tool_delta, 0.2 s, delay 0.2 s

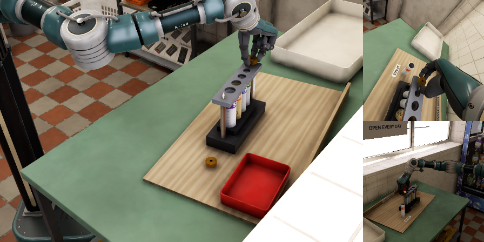R 148 569 978, -1 100 -1, 66 2 75, 21, tips 16 29 124, 24 65 125, 6 65 125, -10 41 57, -22 41 51. Base. Camera 748, -3 61 79, 100 5 0

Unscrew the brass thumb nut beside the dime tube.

R499501500500500518506t500496500i500503499m500504500r501499501l501499500 B500500500
